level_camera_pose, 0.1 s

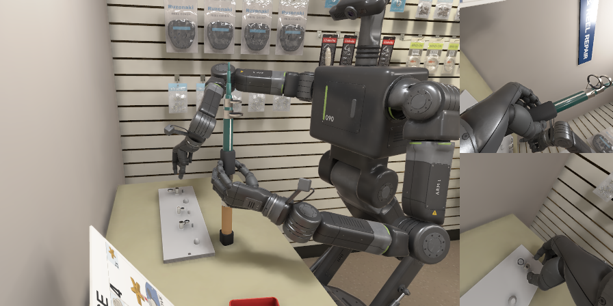R -177 388 951, -14 99 -10, -52 1 85, 16, tips 15 25 125, 15 69 126, 6 43 74, -10 41 66, -21 39 60. L -2 255 678, -41 -40 82, 89 1 45, 28, tips 15 -22 125, 22 -65 126, 4 -65 126, -13 -64 122, -27 -61 109. Base. Camera 1285, 1 31 95, 100 -2 0
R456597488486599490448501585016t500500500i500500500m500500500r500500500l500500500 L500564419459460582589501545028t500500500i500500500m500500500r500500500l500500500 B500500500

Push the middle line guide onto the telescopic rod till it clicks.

R453604491486599493454500589016t500501500 L500564419459460582589501545013t500478494i499514495m500506498r500503499l501500500
